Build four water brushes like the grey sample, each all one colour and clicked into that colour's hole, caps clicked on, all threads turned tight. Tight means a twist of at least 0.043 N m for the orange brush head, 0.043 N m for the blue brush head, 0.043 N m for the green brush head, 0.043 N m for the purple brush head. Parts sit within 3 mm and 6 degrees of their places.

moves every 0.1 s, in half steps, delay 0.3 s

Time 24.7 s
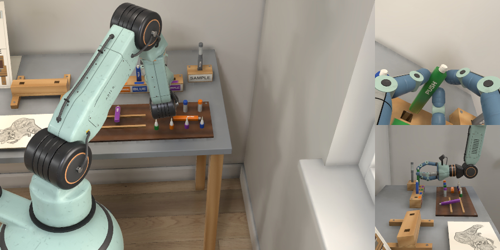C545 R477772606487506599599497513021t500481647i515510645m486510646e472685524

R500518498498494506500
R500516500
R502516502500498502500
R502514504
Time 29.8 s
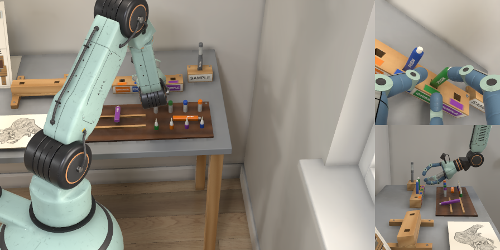C545 R471777595492545589599494513033t500477646i520512647m476513647e464670517

R462508473437510486500
R462506473438508492500
R462506475442508498500
R461510477440510502500
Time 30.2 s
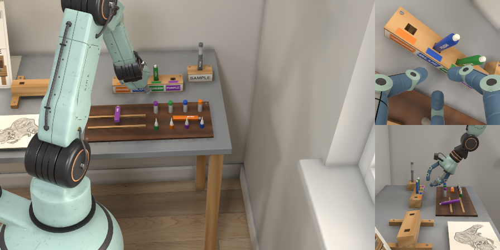C545 R463780587506579561598484511031t500477646i520512647m480512647e448656508

R461514477437510508500
R463514478441510510500
R466518476445510512500
R471522480457508511500
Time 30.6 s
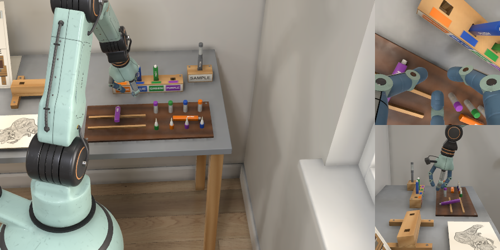C545 R455782580511597520599487511031t500477646i520512647m480512647e442655509

R479526487469504510500
R488520493482502507500
R496510498
R500502498498500500500
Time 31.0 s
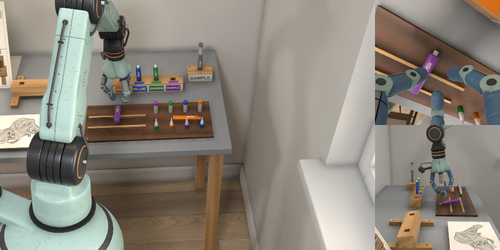C545 R448786574503599485600498507031t500477646i520512647m480512647e440664519

R500500500
hold
R502510500
R502522498
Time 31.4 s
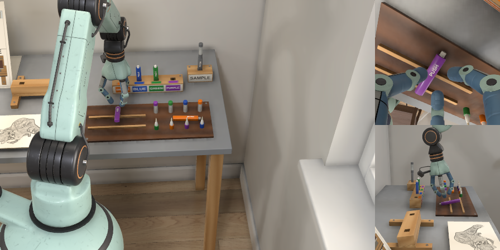C545 R447787573501598479600500507031t500477646i520512647m480512647e441667523

R502530496
R502534496498500500500
R500530496
R500524496
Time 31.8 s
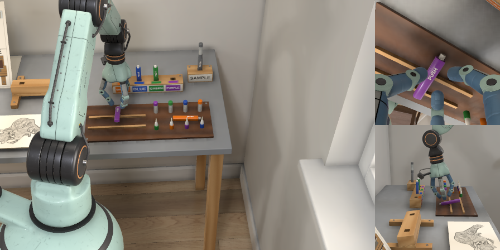C545 R447791573501598479600500507031t500477646i520512647m480512647e441669524

R500514498500498500500
hold
hold
Rt500505500i496498500m504498500
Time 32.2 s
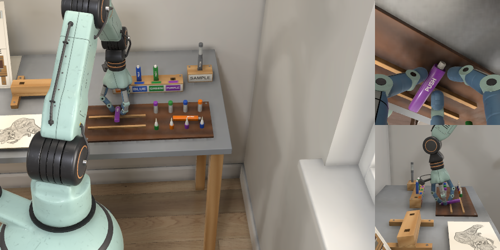C545 R447796572501597478600500507031t500477646i520512647m480512647e441672527

hold
Rt500505500m504497500
R500502500t500499500i501500500m504497500
Rt500503499i497498499m503498499
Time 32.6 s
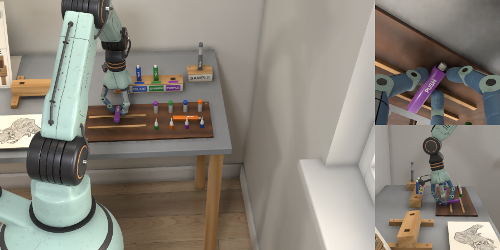C545 R447797572502597478600500508027t500479647i518511646m481511647e441672527

Rt500505497i495496497m505497497
hold
Rt500506498i496496498m504497498
Ri498497499m502496499
Ri497497499m503497499
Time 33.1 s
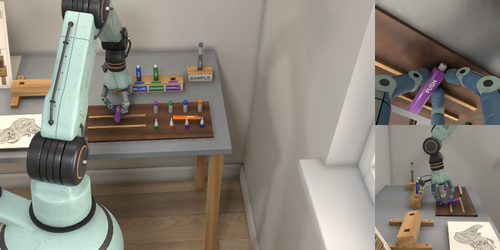C545 R447797572502597478600500508022t500480646i515510646m485510646e441672527

hold
R502494500
R508476505502500500500
R515460511508500497500
R527454520525500492500
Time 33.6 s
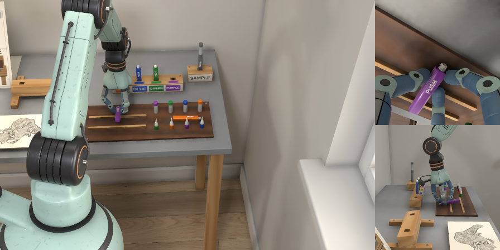C545 R447797572501597478600500508020t500481647i515510646m486510646e441672527

R536458524541500489500
R546466529553498490500
R550474531557496490500
R550478531559496490500
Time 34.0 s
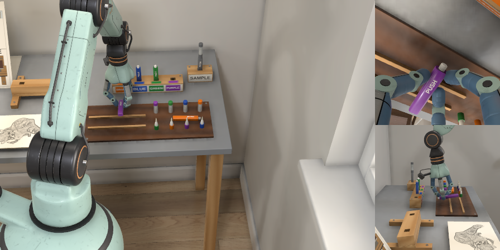C545 R451790575504599486600497508020t500481647i515510646m486510646e442667522

R542480529557498494500
R533484520544498497500
R527490514532498498500
R521492513526498500500
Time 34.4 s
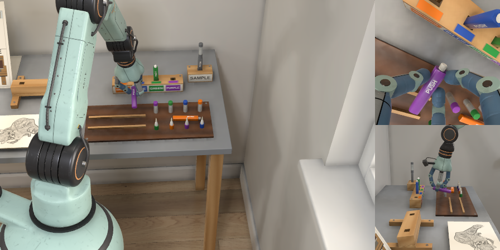C545 R461784583511596527599487506020t500481647i515510646m486510646e444657511

R519492513524498502500
R527490516532498504500
R539488523546498505500
R548486529556496508500
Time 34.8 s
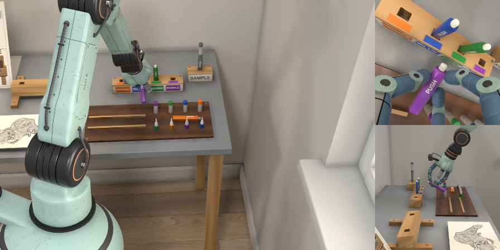C545 R467781587512585552599484504020t500481647i515510646m486510646e447656508

R550484533559494512500
R550482533559494514500
R552484534559494514500
R552486536557492512500
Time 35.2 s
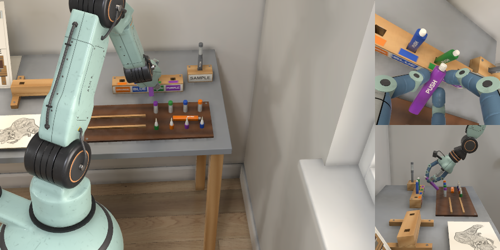C545 R474777593507565576599488501020t500481647i515510646m486510646e454659510

R550488533553490510500
R542494529544492507500
R534504524532494504500
R523506518522496501500
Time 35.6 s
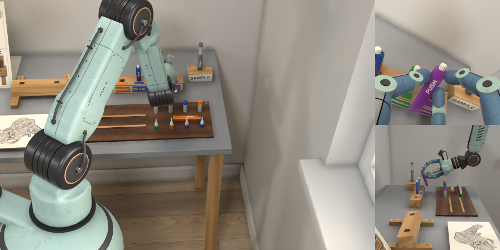C545 R485773601497528596600498504020t500481647i515510646m486510646e469674518

R511504509
R504502502
hold
hold
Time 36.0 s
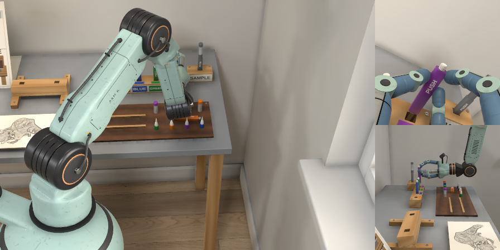C545 R492772607491504599600501509020t500481647i515510646m486510646e478688522

R500508498500498500500
R500518496500494500500
R502520496498494500500
R500518498498496500500
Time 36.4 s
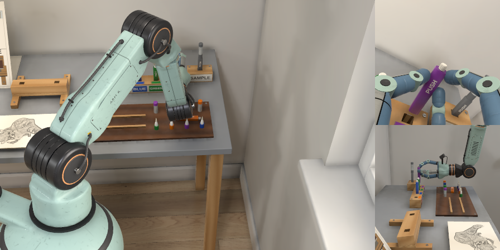C545 R492772607490502600600500510020t500481647i515510646m486510646e478689523

R500514502
R502514506
R500512504
R500510500
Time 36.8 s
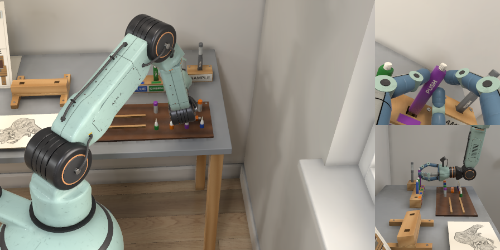C545 R492776606487503599599500513020t500481647i515510646m486510646e480692523

R500510498
R500508498
hold
R500502500
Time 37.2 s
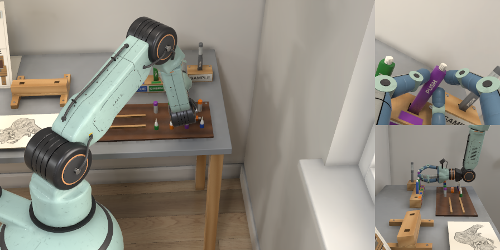C545 R492778607487503599599500513020t500481647i515510646m486510646e481695524

hold
hold
R500506498492498499500t500507497i495495497m505495497
R500512498482498497500t500513494i488491493m512491493
R500516498480500497500t500519490i480487487m519487487
